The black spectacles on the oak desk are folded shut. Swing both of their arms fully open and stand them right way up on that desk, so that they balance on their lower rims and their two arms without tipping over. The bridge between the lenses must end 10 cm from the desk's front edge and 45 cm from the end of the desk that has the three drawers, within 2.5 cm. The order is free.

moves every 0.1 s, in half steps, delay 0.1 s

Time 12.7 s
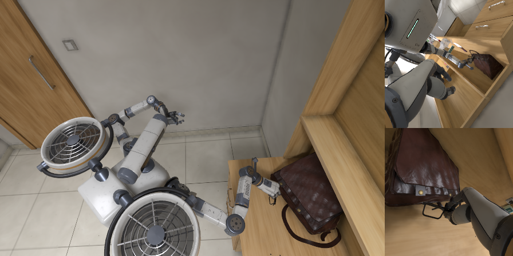C550 R579785363525596485589471466000t516540623i523550625m506549624r490542558l478541552e519747315 L460726456598491481514461591007t515469624i515439625m506456574r490460566l478461560e356735466

R489496509496484498500 L504508496487502507500
R481494513494472498500t500504499 L506514494477502510500
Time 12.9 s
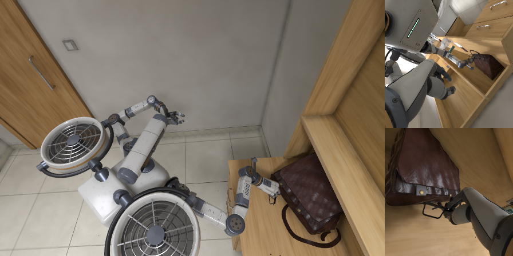C550 R578784364526595485590471469000t516540623i524550625m506549624r490542559l479540553e518747315 L460727456598492481515463592007t515469624i515439625m506456574r490460566l478461560e357735466

R473490518492460495500 L509518491469502514500
R468488522490454495500 L511520491467502515500
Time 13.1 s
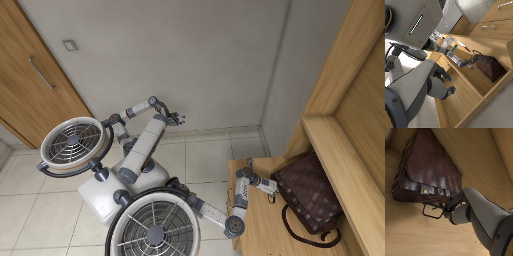C550 R575783366530594486594468485000t516541623i524550625m506549624r490542559l479540553e517743311 L461729455598495481518476596007t515469624i515439625m506456574r490460566l478461560e358736467

R466488523492454497500i499498499l500501500 L511520491467502515500
R462486525494454498500t500505498i499497499m500498499r500500499l500501499 L511520491465502515500
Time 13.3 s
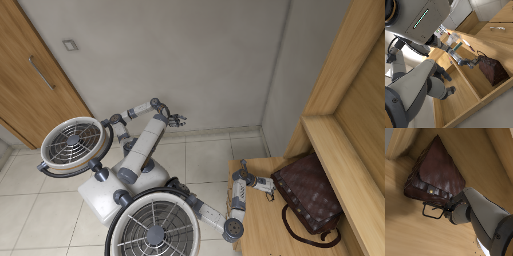C550 R571782369533594488594467503000t516541624i524550625m506549625r490542559l479541553e515740307 L462731454598499480520490597007t515469624i515439625m506456574r490460566l478461560e359737468

R460484527494454498500 L511520489465504515500
R458484527496454498500r500500498 L511520489467504515500
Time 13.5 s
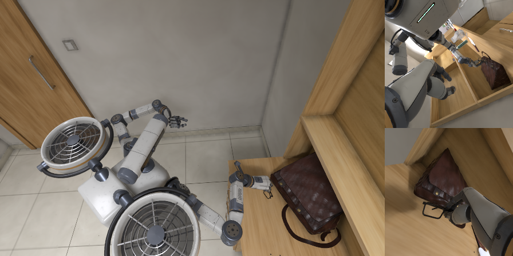C550 R567780372536593492592466520000t516541623i523550625m506549624r490542558l478541552e513735304 L464733453598502479521504598007t515469624i515439625m506456574r490460566l478461560e360739468

R458484529498454498500t500506498m500497499r500501498l500500499 L511520491467504517500
R456482529500452498500t500507498i499496499 L511520491467504517500
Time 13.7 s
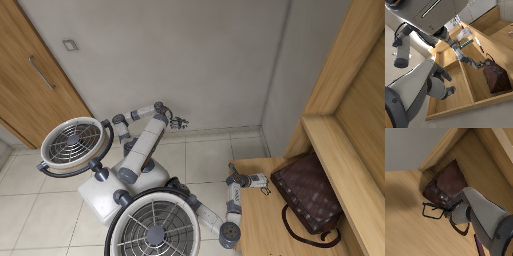C550 R563778375538592498587465536000t516541623i523550625m506549625r490543557l478541552e510730301 L465736451597506477522518596007t515469624i515439625m506456574r490460566l478461560e362740469

R451482530502452498500 L513520491467504517500
R449482530504454498500t500508497i499496498m499497498 L511520491467504517500
